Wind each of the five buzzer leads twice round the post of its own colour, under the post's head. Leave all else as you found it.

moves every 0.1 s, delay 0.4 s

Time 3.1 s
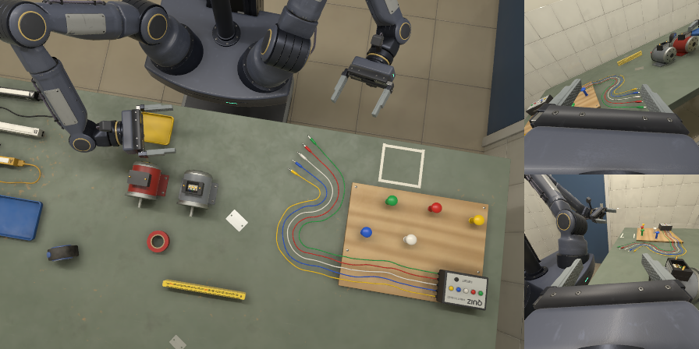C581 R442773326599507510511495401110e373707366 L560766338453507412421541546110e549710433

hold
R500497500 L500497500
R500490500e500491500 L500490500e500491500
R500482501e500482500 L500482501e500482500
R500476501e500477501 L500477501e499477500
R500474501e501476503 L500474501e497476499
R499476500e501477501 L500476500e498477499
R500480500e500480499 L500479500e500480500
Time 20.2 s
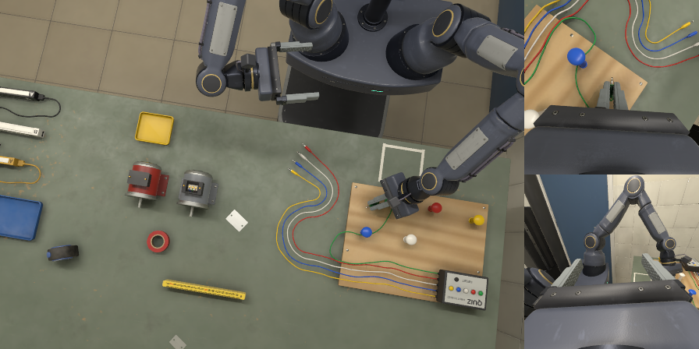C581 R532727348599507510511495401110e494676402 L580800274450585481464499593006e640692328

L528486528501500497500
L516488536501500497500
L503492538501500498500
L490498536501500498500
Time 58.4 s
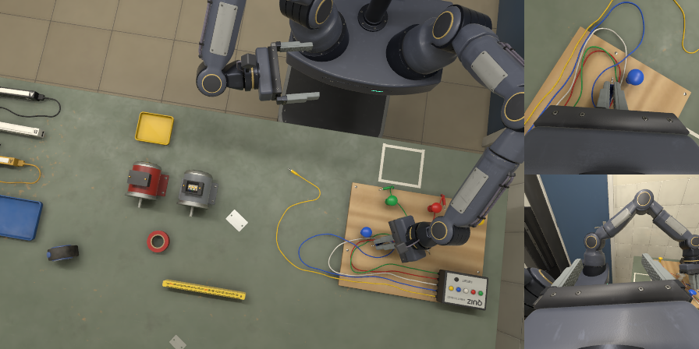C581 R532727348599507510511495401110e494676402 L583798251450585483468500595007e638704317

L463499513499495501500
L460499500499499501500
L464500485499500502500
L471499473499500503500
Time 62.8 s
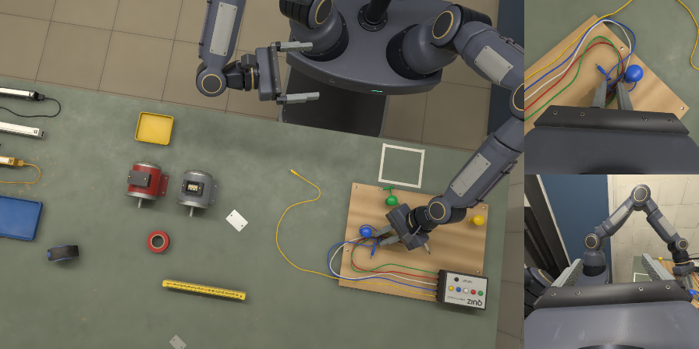C581 R532727348599507510511495401110e494676401 L584801253452582470447500585019e640699321

hold
hold
hold
hold
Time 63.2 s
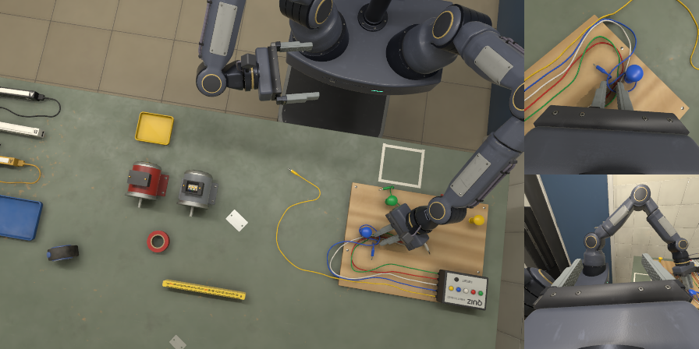C581 R532727348599507510511495401110e494676402 L584801253452582470447500585019e640699321

hold
hold
L500494500501495500500
L500489499503489499500
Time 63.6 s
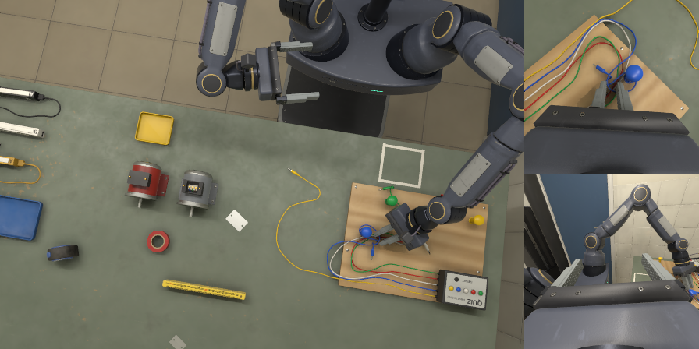C581 R532727348599507510511495401110e494676402 L584801253452582470447500585019e640699321

L499487497504482497500
L499488496505477496500
L498489494506475496500
L497491492506475496500
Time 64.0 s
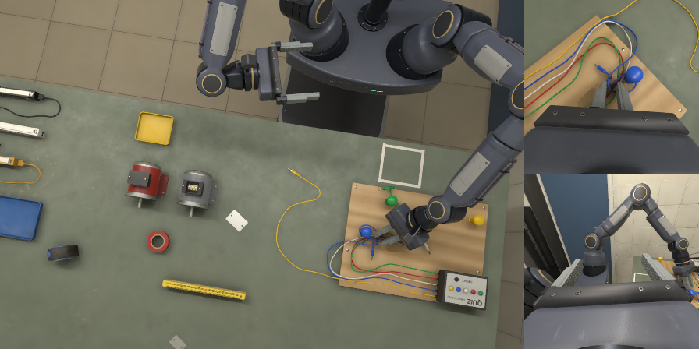C581 R532727348599507510511495401110e494676402 L584799253455583468440498580019e636696323

L497494489506475496500
L496497489506474496500
L496500489506475496500e441519508
L496502489505476497500e439528507
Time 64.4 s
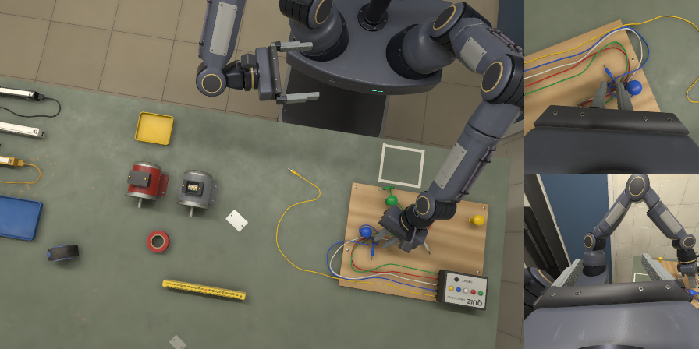C581 R532727348599507510511495401110e494676402 L583795250470588463418497558019e622691327

L496504489504480497500e442535506
L497504491503486498500e450539505
L498503495501493499500e469528503
L500502499
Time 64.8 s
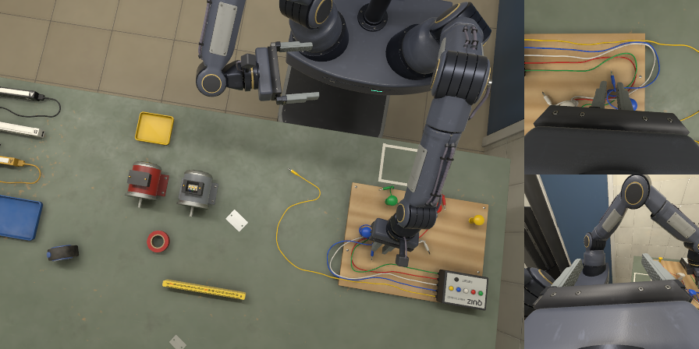C581 R532727348599507510511495401110e494676402 L581794245489593464403498523019e598695331

hold
L502501501500500500500
hold
hold
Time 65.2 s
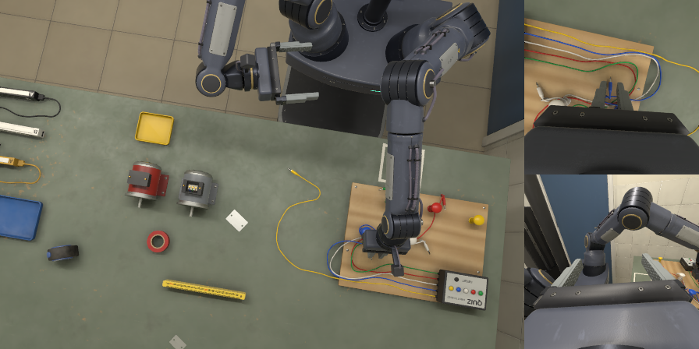C581 R531727348599507510511495401110e494676402 L579796242498594466400500505019e577709334

hold
hold
hold
L502499501
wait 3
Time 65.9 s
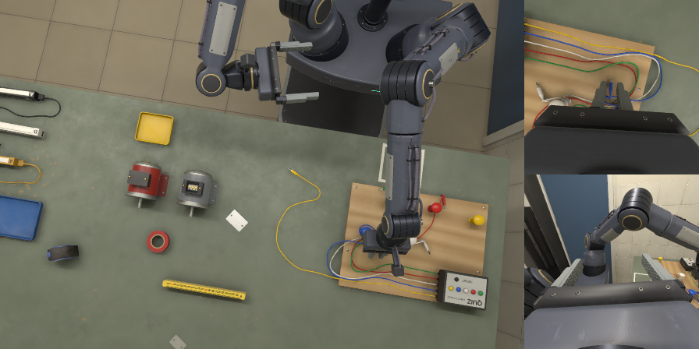C581 R531727348599507510511495401110e494676402 L580796242498594466400500505019e577709334

L501508500
L500517500
L501518500
L501514501
L501509501
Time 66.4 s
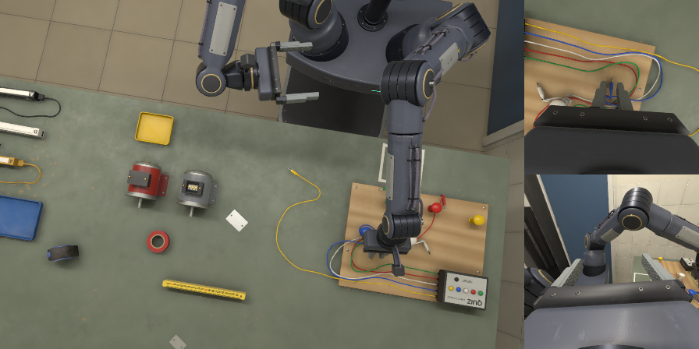C581 R532727348599507510511495401110e494676402 L580796242498594466400500505019e577710333

L501505501
hold
hold
L501499501500500500482
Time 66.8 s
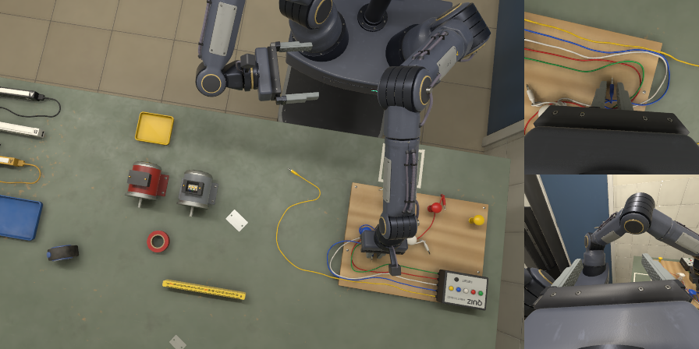C581 R532727348599507510511495401110e494676402 L580803242498594466400500505019e577712332

hold
hold
hold
hold
hold
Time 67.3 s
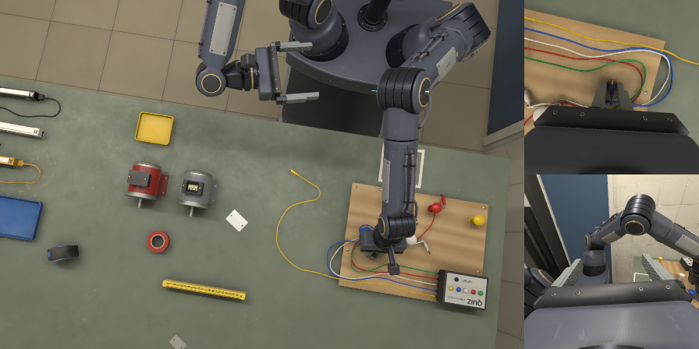C581 R532727348599507510511495401110e494676402 L580805242498594466400500505019e577713331

L500498501
L499493503
L498487505
L497483506e494496509
L497482505e491499510
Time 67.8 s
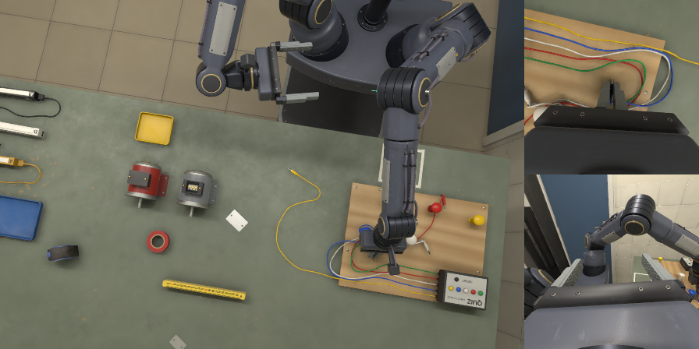C581 R532727348599507510511495401110e494676402 L580805242498594466400500505006e577713331

L498488503
hold
hold
L495502501499503500500
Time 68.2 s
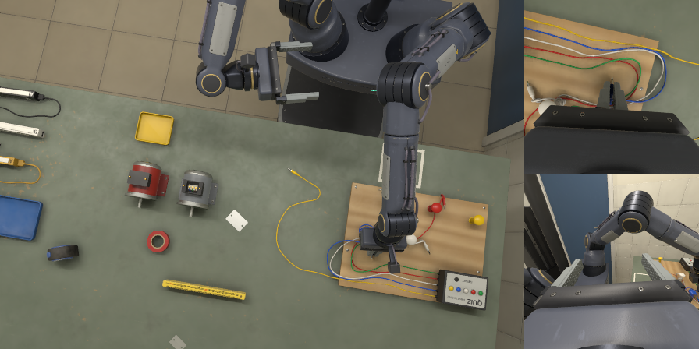C581 R532727348599507510511495401110e494676402 L579800243498594466400500505006e576711334

L489505501499508501500
L486505501498513501500
L486503501497516502500
L485502501497517502500
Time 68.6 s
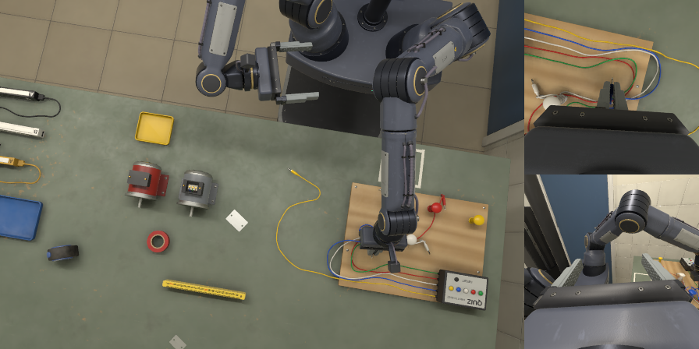C581 R531727348599507510511495401110e494676402 L578797244498594466400500505006e574711336

L485501501497518502500
L485500501497518502500
L485499500497517502500
L485499500497517502500
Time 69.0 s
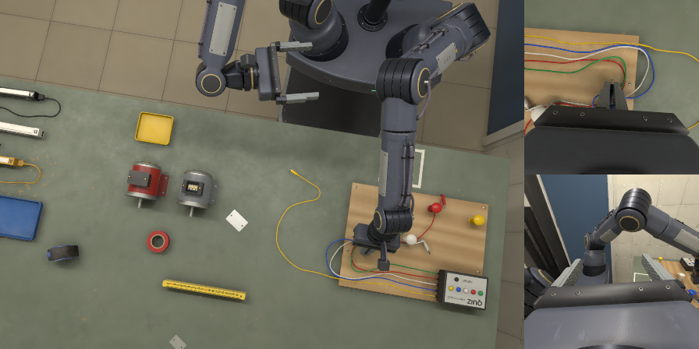C581 R531727348599507510511495401110e494676402 L571799244489593464403499526006e577708335

L485498499497518503500
L485498499497518503500
L486498499497517502500
L485498498497517502500
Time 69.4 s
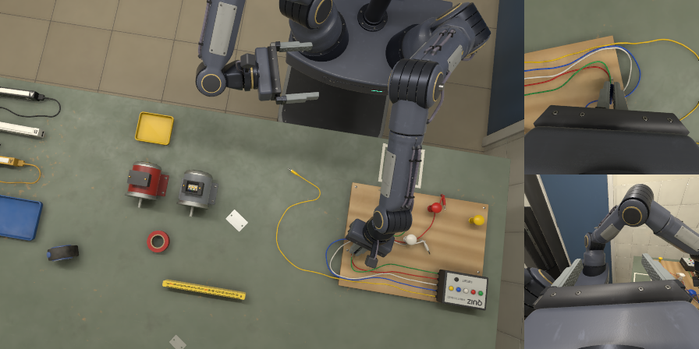C581 R532727348599507510511495401110e494676402 L565800244479591464412498547006e581706332

L486498497497517502500
L487498497497514502500
L487498498498510501500
L492498499499505501500
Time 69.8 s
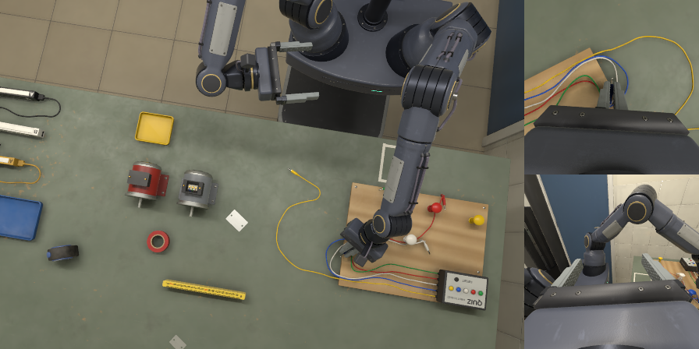C581 R532727348599507510511495401110e494676402 L558799243467589467428498569006e587706328

hold
hold
L501499501500500500500
L500499500
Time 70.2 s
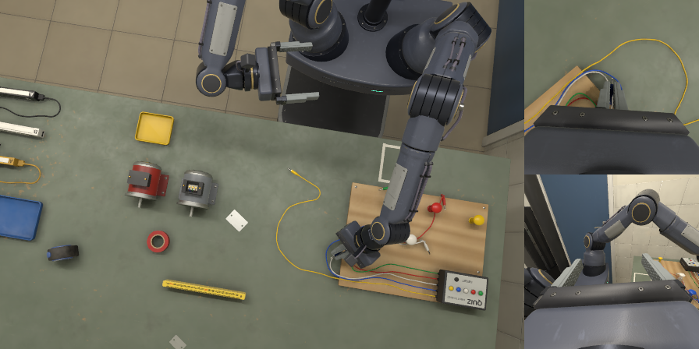C581 R532727348599507510511495401110e494676402 L552799242459587472444500583006e590708324

L496499494500499500500
L491499487499498501500
L488500483498497502500
L488499481498497503500
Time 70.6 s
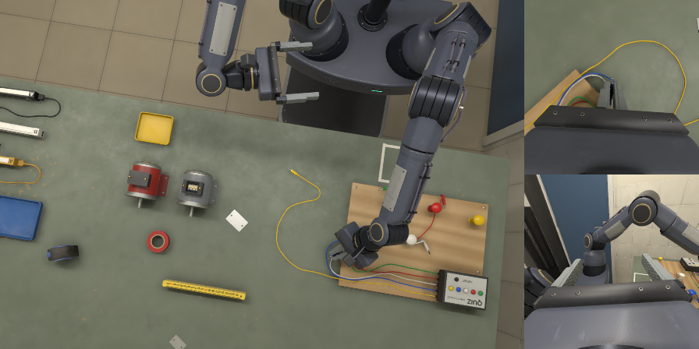C581 R532727348599507510511495401110e494676402 L551799242458586472445500584006e591708324

L487498481497496504500
L487498481497496504500
L487498483498497503500
L489499485498498502500
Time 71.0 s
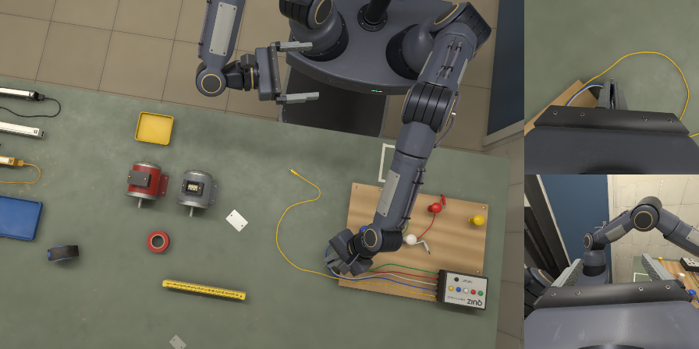C581 R531727348599507510511495401110e494676402 L546799234457585470442500582006e588715321

L494499492
hold
hold
hold
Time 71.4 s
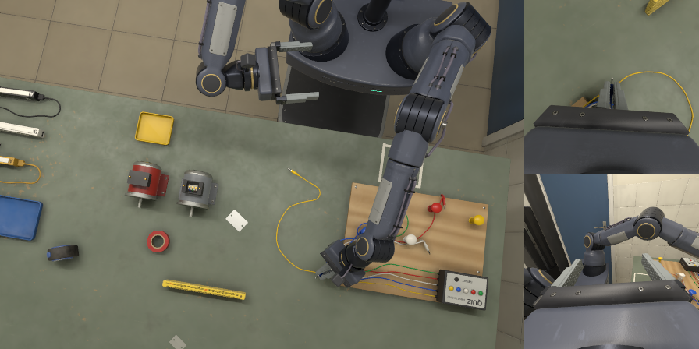C581 R532727348599507510511495401110e494676402 L540799227455582465438500579006e587723318

L511498491500499500500
L522498482
L532498477501499499500
L537496477501498499500
L541495481501497500500
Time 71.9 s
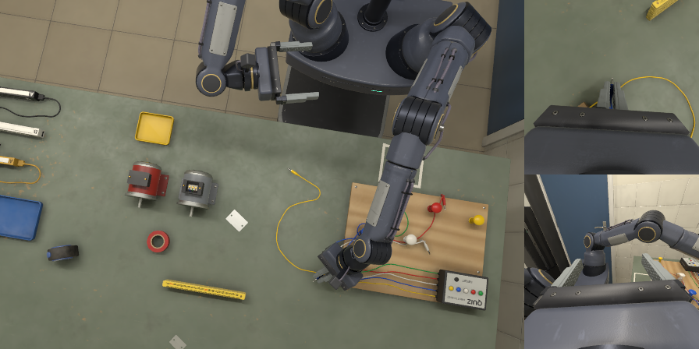C581 R531727348599507510511495401110e494676402 L540798226455582464438500579006e588724317

L543494485501497500500
L545492490501498499500e519499493
L546492496501498498500e516492496
L547491501e516484500
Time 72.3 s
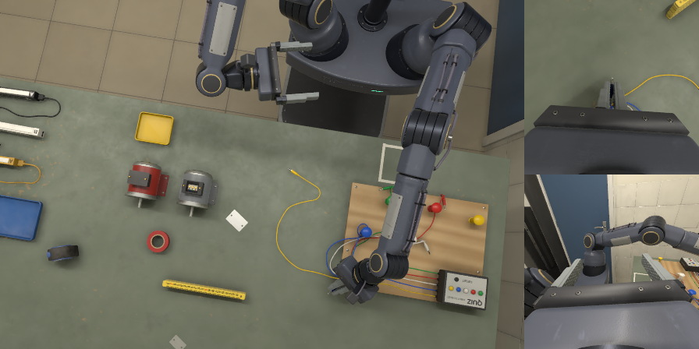C581 R532727348599507510511495401110e494676402 L554797215457583464436500577006e597729311

L545492506501498499500
L545492511501497499500
L542492516501497499500
L540492522501498499500
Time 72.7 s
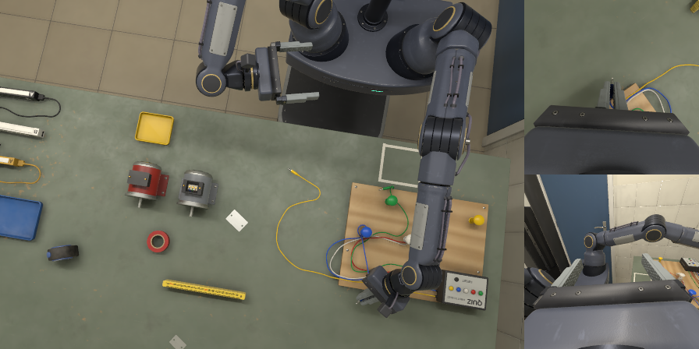C581 R532727348599507510511495401110e494676402 L571795212459584464434500575006e603727309

L538492527501498499500
L533493532501498499500
L529493536501498498500
L522495540502498498500
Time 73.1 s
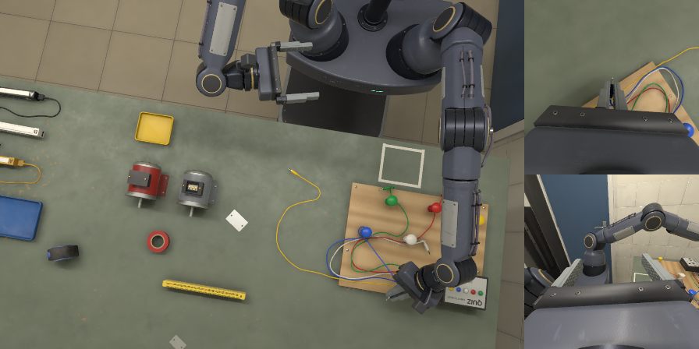C581 R532727348599507510511495401110e494676402 L592791217462585463430500572006e611712313

L518496543502498499500
L512498545501498499500
L507499547501497499500
L501499547502497499500
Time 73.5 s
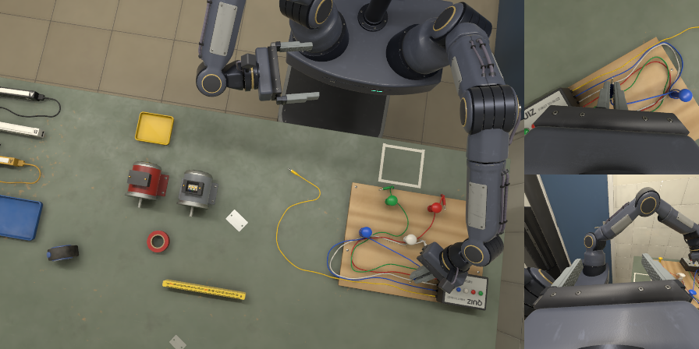C581 R532727348599507510511495401110e494676402 L604789229464586463429500570006e616702319

L496501544502498499500e498481525
L494507535502498498500
L494514527502497498500
L496521514
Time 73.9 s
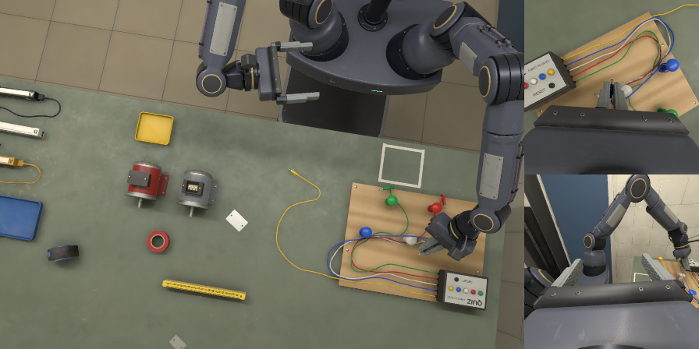C581 R532727348599507510511495401110e494676401 L610788251467587463425500567006e620686334

L498526506
L500524502
L500518502500500500512
L500509502
